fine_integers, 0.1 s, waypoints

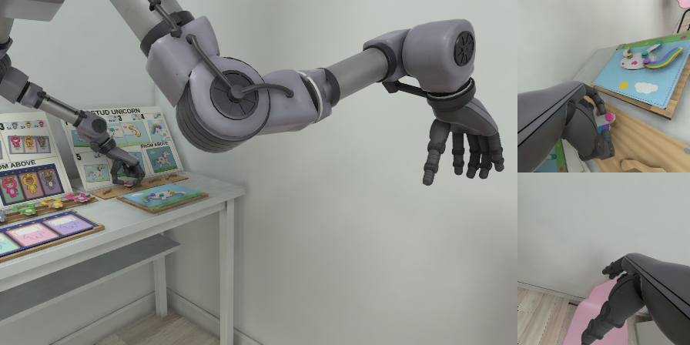R 592 -425 995, 0 0 -100, 100 0 0, 96, tips 15 -12 123, 26 105 124, 5 106 125, -16 106 122, -40 102 103. L 280 502 780, 0 0 -100, -98 20 0, 15, tips 15 -24 109, 23 -65 110, 5 -44 68, -11 -41 61, -27 -38 55. Base. Camera -8 -731 1143, 54 80 -25, 83 -56 2
59231,-42486,99541,-22214,-22215,1,9600,1504,-1199,12308,2592,10544,12443,500,10620,12530,-1610,10619,12174,-3972,10202,10319,28023,50179,77973,19854,-24333,47,1535,1481,-2427,10867,2256,-6542,10974,500,-4382,6840,-1147,-4065,6052,-2713,-3763,5500,0,0,0

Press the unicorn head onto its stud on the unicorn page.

59260,-42467,99589,-22216,-22215,2,9600,1500,-1193,12310,2592,10539,12445,500,10616,12531,-1610,10615,12175,-3972,10200,10320,27973,50203,78882,19919,-24269,7,90,1649,-3108,10636,2251,-5791,10660,500,-4385,6449,-1151,-4185,5645,-2714,-3862,5246,13,28,4
